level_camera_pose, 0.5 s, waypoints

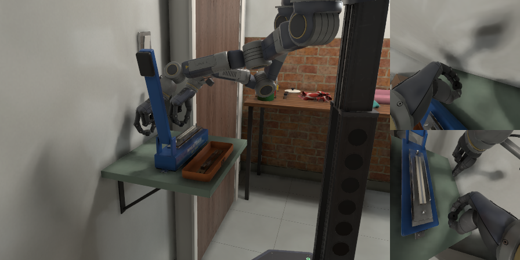R -60 399 1324, 0 100 0, -88 0 -48, 19, tips 16 30 123, 24 63 125, 6 65 125, -10 40 60, -21 39 54. L -182 391 1190, 0 100 0, 88 0 48, 20, tips 15 -31 124, 24 -65 125, 6 -65 125, -10 -40 60, -21 -40 54. Base. Camera 477, 0 31 95, 100 1 0
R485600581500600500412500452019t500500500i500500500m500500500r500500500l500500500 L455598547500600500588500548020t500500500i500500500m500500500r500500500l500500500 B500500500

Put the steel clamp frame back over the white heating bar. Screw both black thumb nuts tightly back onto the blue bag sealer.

R498586569500600500444499417005t501515495i499493498m501493497r500501498l500501497 L472586532500600500565500576005t501484495i499509497m499507497r499498496l500498496
